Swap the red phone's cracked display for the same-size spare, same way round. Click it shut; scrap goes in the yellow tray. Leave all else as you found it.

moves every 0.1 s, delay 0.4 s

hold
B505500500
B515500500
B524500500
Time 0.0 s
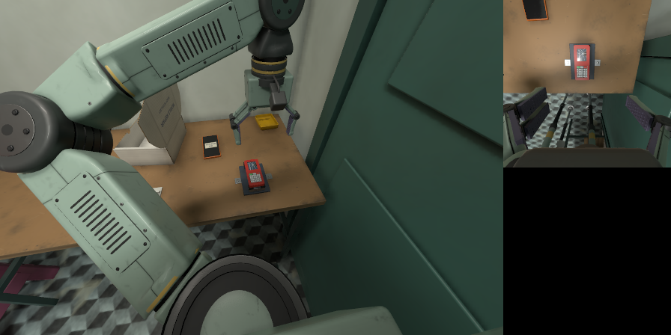C547 R505566334500600500598500518120e431537294

B523500500
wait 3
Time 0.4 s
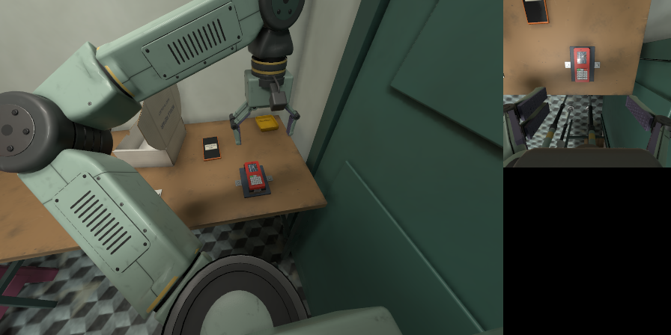C547 R505566334500600500598500518120e431537295

hold
hold
hold
R499504500500500500460
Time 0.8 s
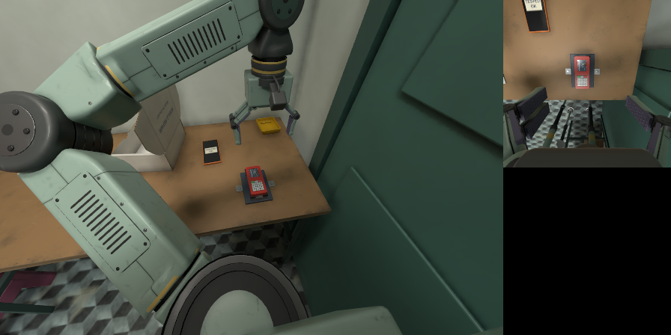C547 R505566334500600500598500518120e431537295

R498510500500500500460
R495520500500500500460
R493528501500500500460
R492537501500500500460
R492542501500500500464
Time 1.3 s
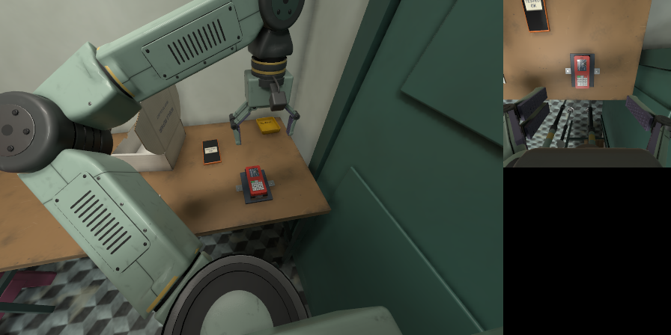C547 R505567334500600500598500518118e430538294

R494539501
R496534500e491515497
R499523500
R500514500
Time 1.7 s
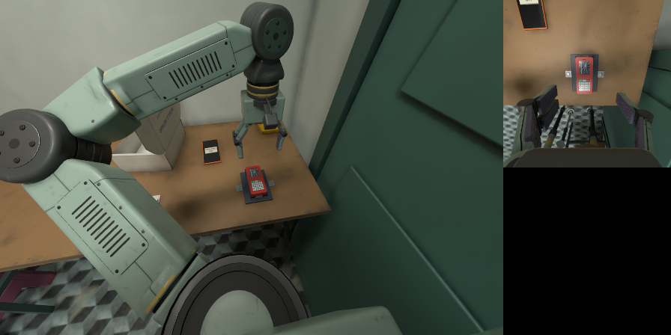C547 R502580334500600500598500518086e425546294

R500506500
hold
hold
R500500500
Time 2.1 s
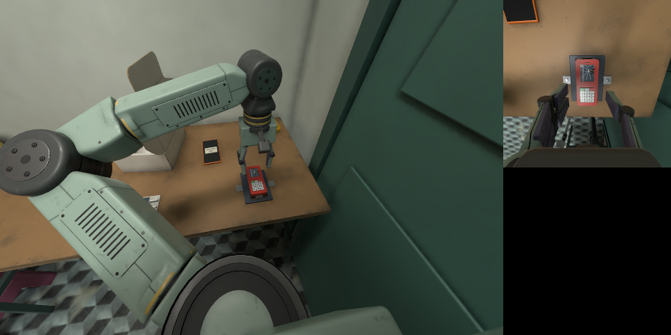C547 R501593334500600500598500518064e423551294

R500501500
R500504500
R500509500
R500517500
R500523499
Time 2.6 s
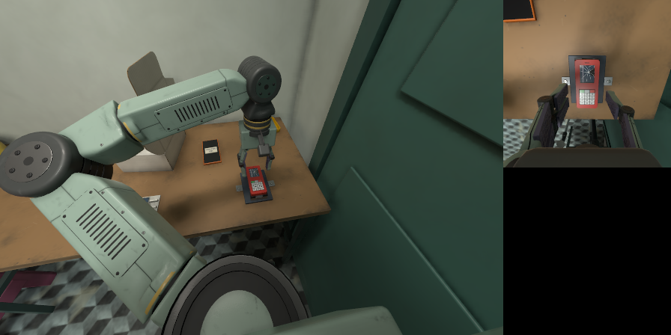C547 R501594334500600500598500518064e423551293

R500522500
R500518500
R500511500
R500506500
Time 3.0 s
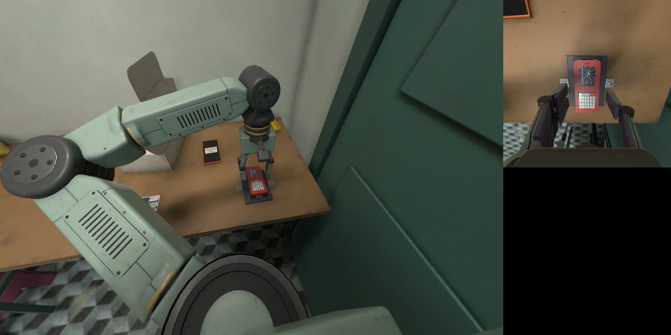C547 R501601334500600500598500518064e422555294

hold
hold
R500500500500500500476
hold
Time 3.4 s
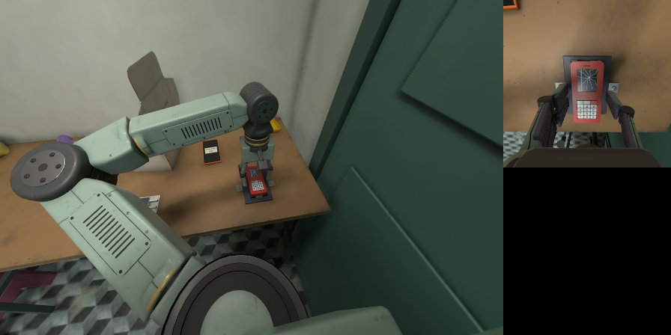C547 R501606334500600500598500518064e421557294

hold
hold
hold
hold
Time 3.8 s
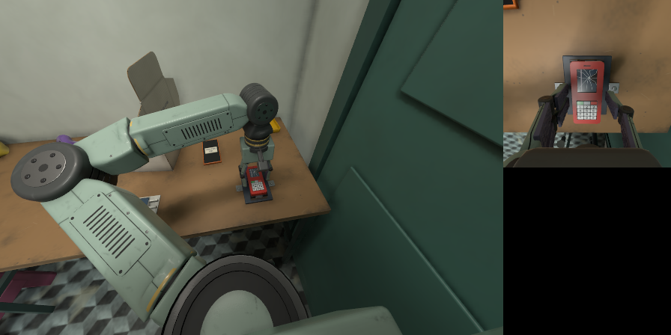C547 R501606334500600500598500518056e421557294

hold
hold
hold
hold
